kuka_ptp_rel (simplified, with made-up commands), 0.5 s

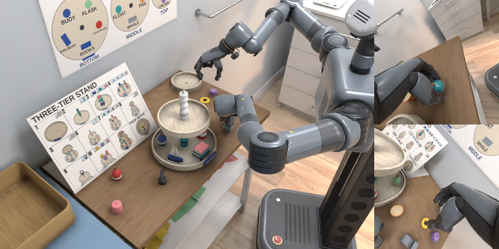R joints 81 76 -70 130 63 -76 78, 551 -128 174, 0 0 -100, 100 0 0, 49, tips 17 14 124, 26 79 125, 6 80 124, -13 40 67. L joints 83 61 -89 125 96 -36 -15, 444 -13 22, 0 0 -100, 0 100 0, 31, tips 17 -22 123, 26 -70 124, 6 -70 125, -13 -40 63. Torso joints 541. Base. Camera 393 1018 970, 16 -72 -68, -98 -21 0

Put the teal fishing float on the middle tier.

R: PTP_REL {A1 0.04, A2 0.01, A3 0.02, A4 0.13, A5 -0.01, A6 -0.09, A7 0.10}
R: GRIP(48.7)
L: PTP_REL {A1 1.19, A2 3.73, A3 2.31, A4 2.49, A5 2.88, A6 -1.90, A7 0.05}
L: GRIP(15.6)
L: SET_thumb({thumb_x -0.1, thumb_y -1.1, thumb_z -0.1})
L: SET_middle({middle_x 0.0, middle_y 1.3, middle_z -0.4})
L: SET_ring({ring_x -0.1, ring_y -1.0, ring_z -4.1})
